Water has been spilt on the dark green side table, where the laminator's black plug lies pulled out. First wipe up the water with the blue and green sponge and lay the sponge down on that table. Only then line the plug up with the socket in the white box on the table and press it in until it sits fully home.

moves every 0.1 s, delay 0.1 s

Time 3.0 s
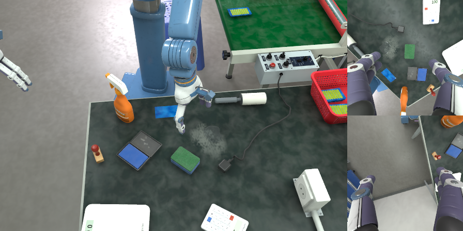C555 R375665399500600500598500479126t500425646i512574647m488574647e392582480 L517683380519598491439504421104t500561646i512440647m488440647e518579458

hold
hold
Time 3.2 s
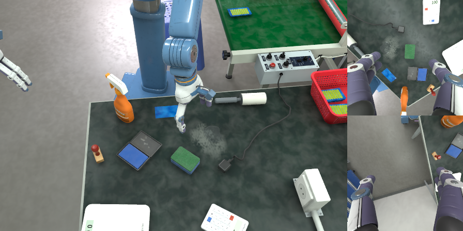C555 R375665399500600500598500479126t500425646i512574647m488574647e392582480 L517682380519598490439504421104t500561646i512440647m488440647e518579458

hold
R500500503 L501500502
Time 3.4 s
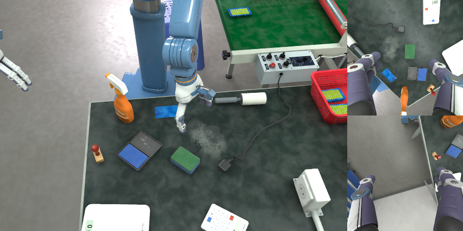C555 R375665399500600500598500479126t500425646i512574647m488574647e392582480 L517682380519598491439504421104t500561646i512440647m488440647e518579458

R500504503e496531482 L501504502e491524485
R501509503e496536482 L502509502e491529485
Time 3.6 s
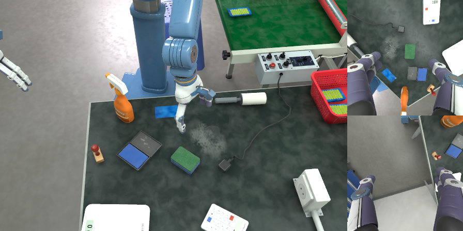C555 R375665399500600500598500479126t500425646i512574647m488574647e392582480 L517682380519598491439504421104t500561646i512440647m488440647e518579458

R501515503e496542483 L502515502e491535485
R501519503e496545482 L502519502e491538485
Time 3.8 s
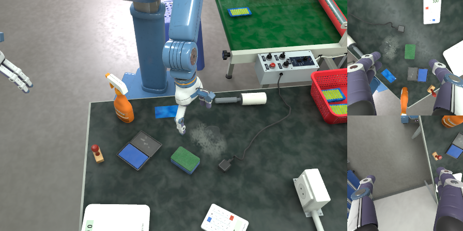C555 R375668399500600500598500479126t500425646i512574647m488574647e392584480 L517685380519598491439504421104t500561646i512440647m488440647e518581458

R500524503e496547482 L501523502e491541484
R500523503e496547482 L501523502e491540484
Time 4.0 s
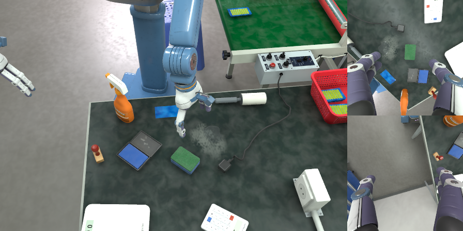C555 R375672399500600500598500479126t500425646i512574647m488574647e392588480 L517690380519598491439504421104t500561646i512440647m488440647e518585457

R501520503e496546483 L501520503e491539485
R501518503e497545484 L502518503e492538486
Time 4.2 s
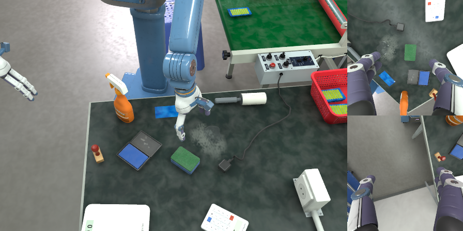C555 R374677399500600501598500479126t500425646i512574647m488574647e392592480 L517695380519598491439504421104t500561646i512440647m488440647e518589457

R501518503e497545483 L502517503e492538486
R501518503e496545484 L501518502e492538486
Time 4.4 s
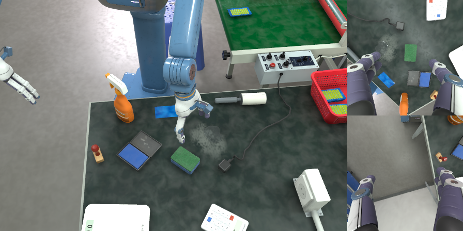C555 R375681399500600500598500479126t500425646i512574647m488574647e392596480 L517699380519598491439504421104t500561646i512440647m488440647e518593457

R501518503e497545484 L501518502e491539486
R500520503e497546484 L501520502e492539486
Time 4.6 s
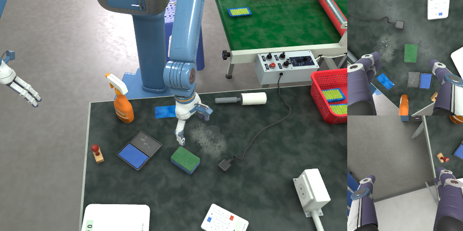C555 R375684399500600500598500479126t500425646i512574647m488574647e392600480 L517702380519598491439504421104t500561646i512440647m488440647e518597457

R500520503e496546484 L501520502e492539486
R500519503e496545484 L502519502e492539486
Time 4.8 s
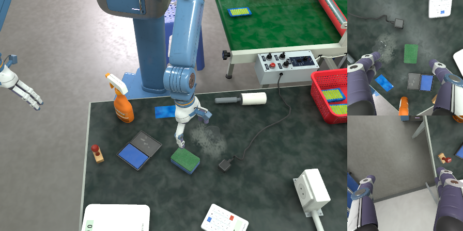C555 R375690399500600500598500479126t500425646i512574647m488574647e392604480 L517707380519598491439504421104t500561646i512440647m488440647e518602457

R501518503e497545484 L502518502e492538487
R501519503e497545484 L501518503e492538487
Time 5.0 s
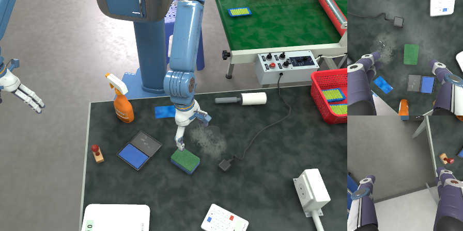C555 R374694399500600500598500479126t500425646i512574647m488574647e392609480 L517711380519598491439504421104t500561646i512440647m488440647e518606457

R501520503e497545484 L501519503e492538487
R501519503e497545484 L501519502e492538487
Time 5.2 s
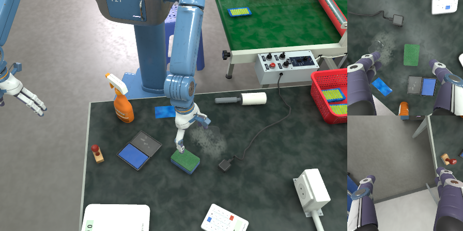C555 R375698399500600500598500479126t500425646i512574647m488574647e392613480 L517715380519598491439504421104t500561646i512440647m488440647e518610457

R501519503e497544484 L501519502e492539486
R500519503e497544485 L501519502e492538487
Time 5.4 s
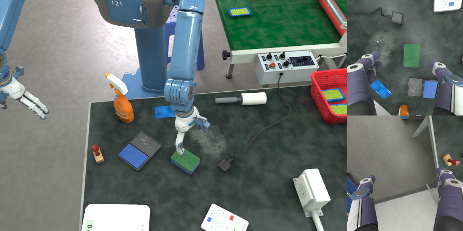C555 R375702399500600500598500479126t500425646i512574647m488574647e392618479 L517720380519598491439504421104t500561646i512440647m488440647e518615457

R500520503e496544485 L502519502e493538487
R500520503e497544485 L502519502e493538487
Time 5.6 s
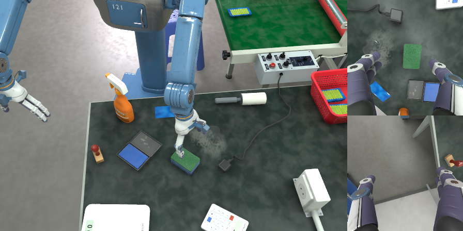C555 R375706399500600500598500479126t500425646i512574647m488574647e392622479 L517724380519598491439504421104t500561646i512440647m488440647e518619457

R501520503e497544485 L501519502e492538487
R501518503e497543485 L501519502e492537487
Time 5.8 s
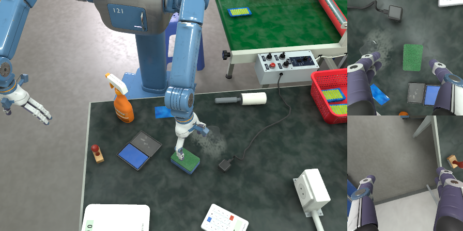C555 R374711399500600500598500479126t500425646i512574647m488574647e392626479 L517728380519598491439504421104t500561646i512440647m488440647e518623457

R501518503e497543485 L501518502e492537487
R501516503e497542485 L501516502e493536488
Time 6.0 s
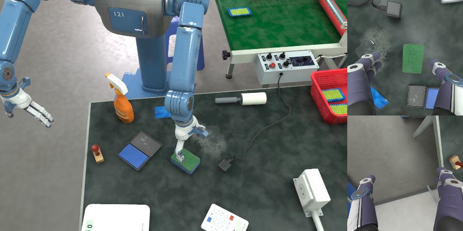C555 R375715399500600500598500479126t500425646i512574647m488574647e392630479 L517732380519598491439504421104t500561646i512440647m488440647e518628457

R501513503e497542486 L501513503e493534490
R500508503e497537486 L501508503e493529489
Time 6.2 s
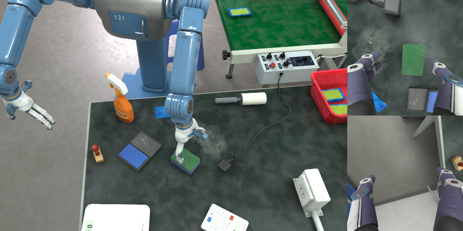C555 R375718399500600501598500479126t500425646i512574647m488574647e392634479 L517736380519598491439504421104t500561646i512440647m488440647e518631457

R500503503
hold
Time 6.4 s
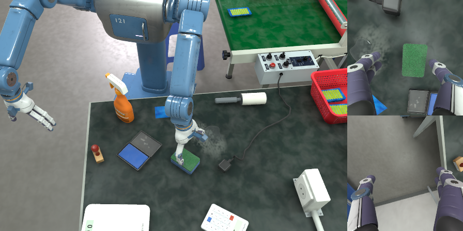C555 R375720399500600500598500479126t500425646i512574647m488574647e392638480 L517737380519598491439505421104t500561646i512440647m488440647e518635457

L501500502
hold
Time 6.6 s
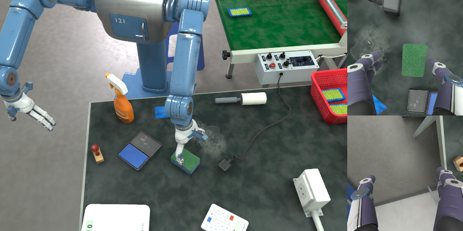C555 R375720399500600500598500479126t500425646i512574647m488574647e392638480 L517737380519598491439504421104t500561646i512440647m488440647e518634457

hold
L498502500t500492500i500506500m500506500
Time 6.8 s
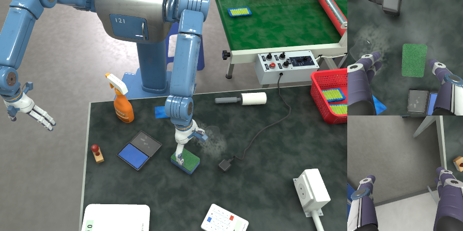C555 R375720399500600500598500479126t500425646i512574647m488574647e392638480 L517737380519598491439504421104t500561646i512440647m488440647e518635457

L494505498t500487500i500510500m500510500
L490511495500499500500i500510500m500510500
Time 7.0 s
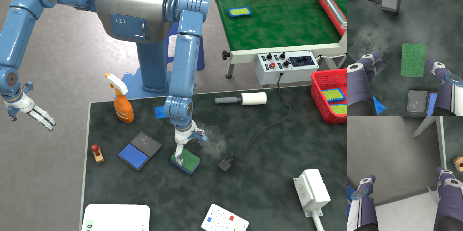C555 R375720399500600500598500479126t500425646i512574647m488574647e392638480 L516738380519598491439504421097t500557646i512443647m488443647e517635457

L489515493i500510500m500510500
L492519496t500497500i500511500m500511500
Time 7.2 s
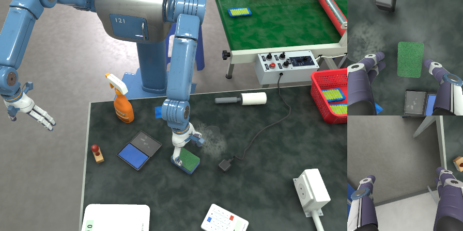C555 R375720399500600500598500479126t500425646i512574647m488574647e392638480 L514741378520598491440505420083t500550646i512450647m488450647e515637455

L497520499t500496500i500511500m500511500
L500516501t500494500i500511500m500511500
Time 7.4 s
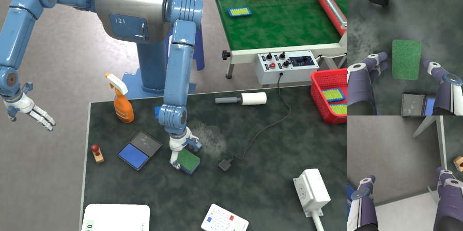C555 R374720399500600500598500479126t500425646i512574647m488574647e392638480 L512745377520598491440505420075t500548646i512456647m488456647e513640453

L501511502t500492500i500511500m500511500
L501505502t500492500i500505500m500505500
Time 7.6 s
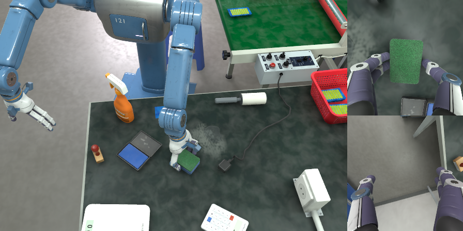C555 R375720399500600500598500479126t500425646i512574647m488574647e392638480 L512748377519598491440505420065t500545646i512462647m488462647e512642452

Lt500489500i500505500m500505500
Lt500498499i500504499m500504499
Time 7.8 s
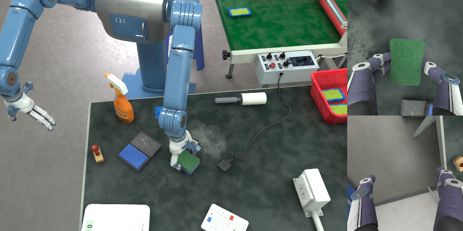C555 R375720399500600500598500479126t500425646i512574647m488574647e392638480 L512749377519598491440505420059t500541646i512465647m488464647e512643451

Lt500494499i500508499m500508499
Lt500490498i500512498m500512498
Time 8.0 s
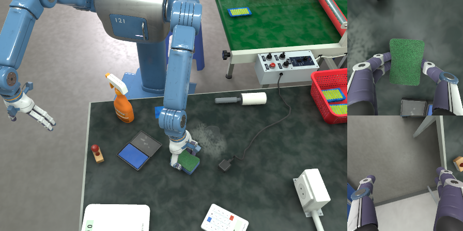C555 R375720399500600500598500479126t500425646i512574647m488574647e392638480 L512749377519598491440505420056t500539646i512466647m488466647e512643451

Lt500489498
Lt500489498i500510498m500511498
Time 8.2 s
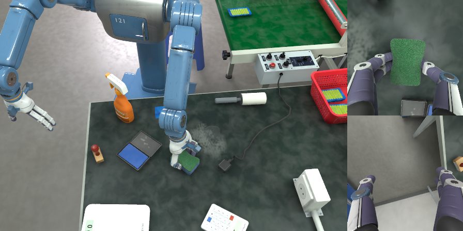C555 R375720399500600500598500479126t500425646i512574647m488574647e392638480 L512749377519598491440505420049t500536645i512470646m488469646e512643451

Lt500490498i500510498m500510498
Lt500492499i500508499m500508499
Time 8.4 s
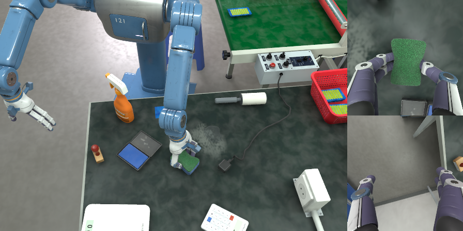C555 R375720399500600500598500479126t500425646i512574647m488574647e392638480 L512749377519598491440505420044t500533645i512472646m488472646e512643451

Lt500495499i500506499
Lt500497500i500504500m500505500
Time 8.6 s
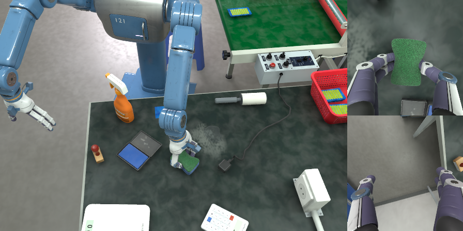C555 R375720399500600500598500479126t500425646i512574647m488574647e392638480 L512749377519598491440505420041t500532645i512474646m488473646e512643451

Lt500498500m500504500
L501499502t500499500i500503500m500503500
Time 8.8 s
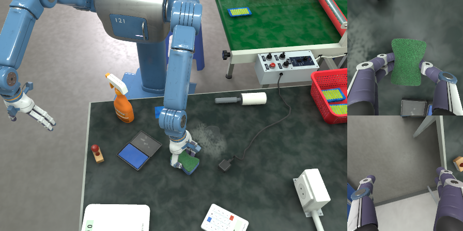C555 R375720399500600500598500479126t500425646i512574647m488574647e392638480 L512749377519598491440505420043t500533645i512473646m488473646e512643451

L502498503t500499500i500503500m500502500
L504496506i500502500
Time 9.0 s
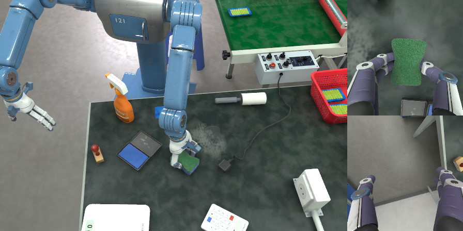C555 R375720399500600500598500479126t500425646i512574647m488574647e392638480 L512749377519598491440505420045t500535645i512473647m488472647e512643451

L509492511500502500500t500498500
L515490517500503500500
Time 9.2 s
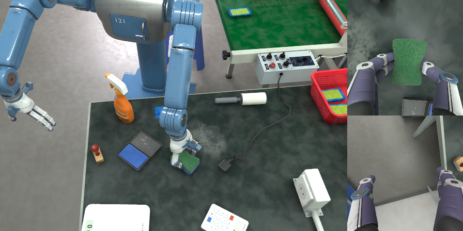C555 R375720399500600501598500479126t500425646i512574647m488574647e392638480 L513748378519598491440505420047t500536646i512472647m488472647e513642452

L522490525500504500500
L528492532500505500500
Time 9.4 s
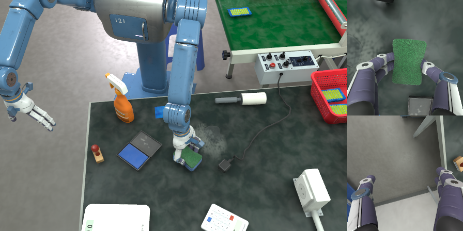C555 R374720399500600501598500479126t500425646i512574647m488574647e392638480 L516746382519598490437504422048t500537646i512472647m488472647e516639454

L531494535500506500500
L533496536500506500500
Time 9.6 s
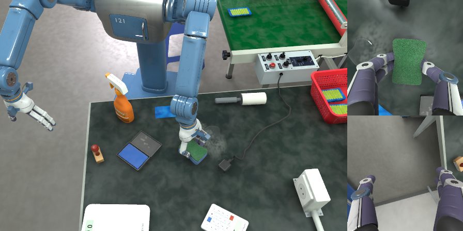C555 R375720399500600501598500479126t500425646i512574647m488574647e392638480 L522745388518598489434504425048t500537646i512472647m488472647e523635458

L533498538500506499500i500503499
L534500539501506499500
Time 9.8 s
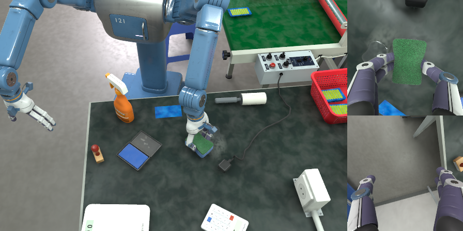C555 R374720399500600501598500479126t500425646i512574647m488574647e392638480 L528744395517598488431503428048t500537646i512472647m488472647e532631463

L535502539501506499500t500495499
L535505540502505499500i500504499m500504499
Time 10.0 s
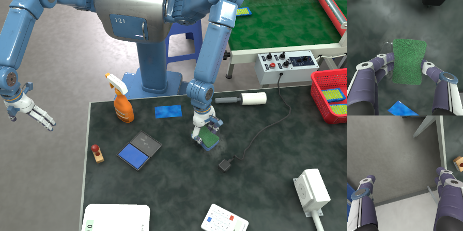C555 R374720399500600501598500479126t500425646i512574647m488574647e392638480 L534745402516598487427503432048t500537646i512472647m488472647e544631468

L533507537502505499500
L529507533502504499500
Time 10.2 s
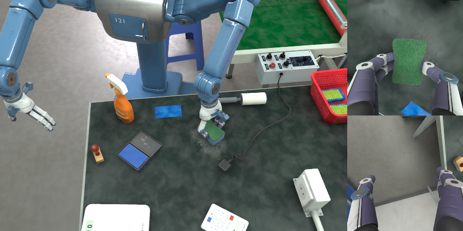C555 R375720399500600501598500479126t500425646i512574647m488574647e392638480 L541746409515598487424503435047t500537645i512472647m488472647e559635475

L522507525501503499500
L516508519
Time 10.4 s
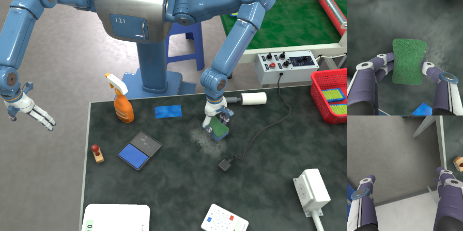C555 R375720399500600501598500479126t500425646i512574647m488574647e392638480 L545748414515598486422503437047t500537645i512472647m488472647e573644482

L511506514
L509504511502500499500t500494500
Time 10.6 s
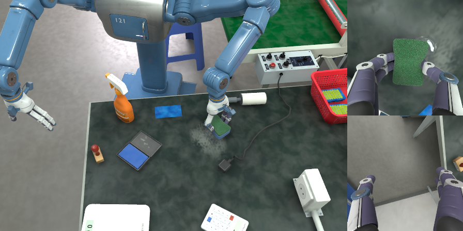C555 R375720399500600501598500479126t500425646i512574647m488574647e392638480 L547749416515598486421503438047t500537645i512473646m488473647e580651486

Li500503500m500503500
L507501508501500499500t500492500i500503500
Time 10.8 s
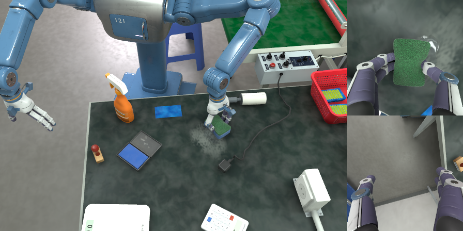C555 R374720399500600501598500479126t500425646i512574647m488574647e392638480 L547750417515598487421504438046t500538646i512474646m488474646e581653486

Lt500492499
Lt500493499
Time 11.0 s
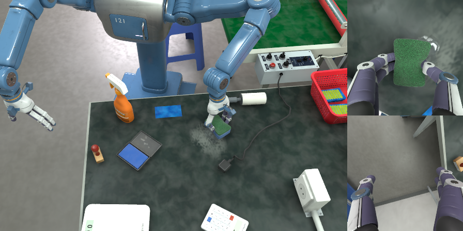C555 R374720399500600500598500479126t500425646i512574647m488574647e392638480 L548750417515598486421504439045t500537646i512475646m488475647e582654486

R501499502 L505501508t500495499i500501500m500501500
L500501507
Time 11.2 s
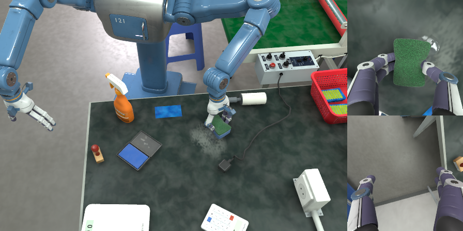C555 R374720399500600500598500479126t500425646i512574647m488574647e392638480 L548750417516598486421504439045t500537646i512475646m488475647e582654486

L493501506t500496500
L484501504i500501500m500501500
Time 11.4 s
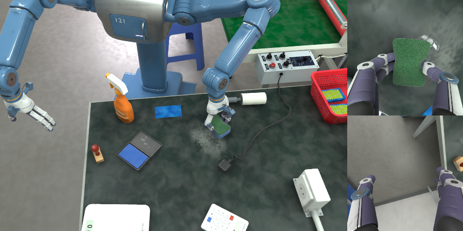C555 R375720399500600500598500479126t500425646i512574647m488574647e392638480 L547750417516598486421504439046t500537645i512474647m488474647e580652486

L476501503m500501500
L471501502
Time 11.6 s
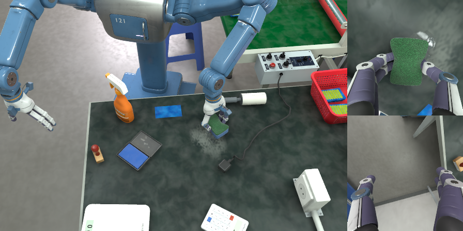C555 R375720399500600500598500479126t500425646i512574647m488574647e392638480 L543750417516598487421505438048t500536646i512472647m488471647e575646482

L469501501
L469502500
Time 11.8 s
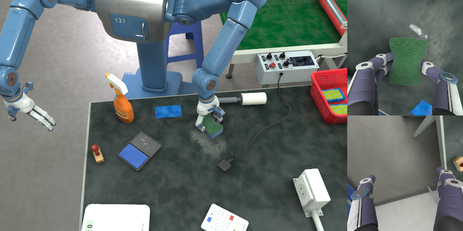C555 R375720399500600500598500479126t500425646i512574647m488574647e392638480 L537750416517598487421505438048t500536646i512471647m488470647e564638477

L470502499m500505499
L475502496
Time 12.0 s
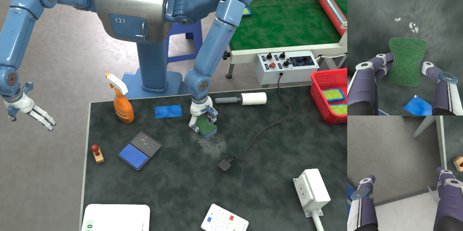C555 R375720399500600500598500479126t500425646i512574647m488574647e392638480 L530750416517598487421506438048t500536646i512471647m488469647e553632473

L481502491t500497499
L493502483
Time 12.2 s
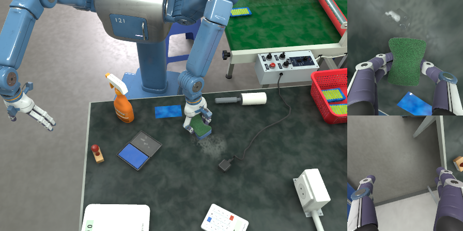C555 R374720399500600500598500479126t500425646i512574647m488574647e392638480 L525750414517598488421506438048t500535646i512470647m488469647e542628470

L503502477499500501500m500506499
L509502473t500497500i500506499
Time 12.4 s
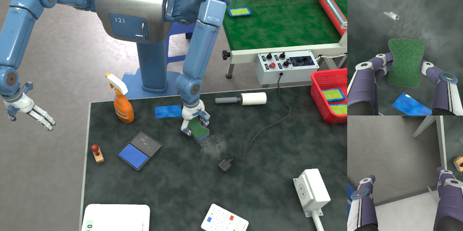C555 R374720399500600500598500479126t500425646i512574647m488574647e392638480 L524750411517598488421506438048t500535645i512470647m488469647e537628468

L511502472499500501500t500496500m500507499
L513502474t500495500i500507499
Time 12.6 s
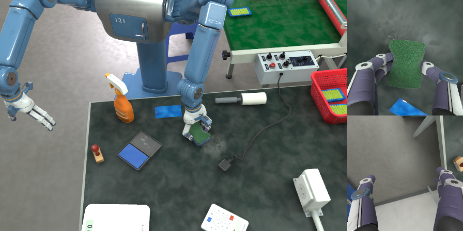C555 R374720399500600500598500479126t500425646i512574647m488574647e392638480 L525750406516598487421505438047t500535645i512471647m488470647e536630466

L515502481i500506499
L521501493t500497499i500505499m500505499
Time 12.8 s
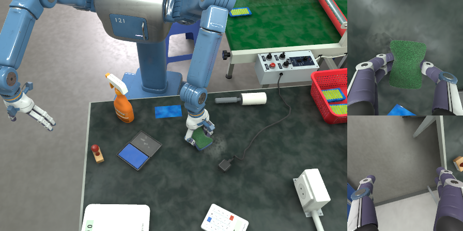C555 R374720399500600500598500479126t500425646i512574647m488574647e392638480 L528750400516598487421504439046t500535645i512472647m488471647e537632464

L527502505t500497500i500503500
L530502513t500497500m500503500
